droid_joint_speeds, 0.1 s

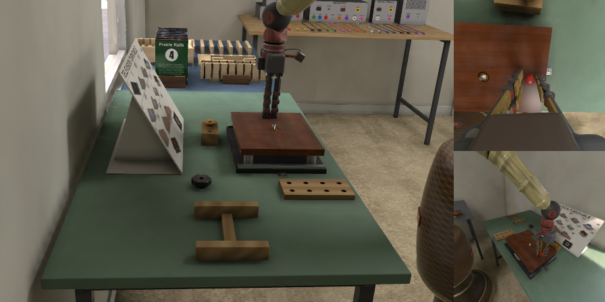R joints 22 31 22 78 0 48 -47, 650 -245 88, 1 -1 -100, 43 -90 1, 29. Torso joints 184. Base. Camera 381 1252 577, 23 -89 -38, -96 -27 4

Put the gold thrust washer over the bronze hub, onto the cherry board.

[-0.03, -0.03, -0.08, -0.07, 0.00, 0.19, 0.07, 0.78, 0.000, 0.000, 0.000, 0.00]
